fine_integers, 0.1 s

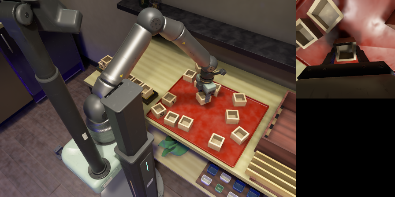R -182 -480 833, 0 1 -100, -87 49 1, 56. Base. Camera -509 296 1795, 44 -47 -76, -78 -62 -7
-18247,-47997,83279,-15915,27084,107,5639,0,0,0

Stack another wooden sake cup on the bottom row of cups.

-17414,-47689,86282,-17599,26026,103,4645,-7,-1,0
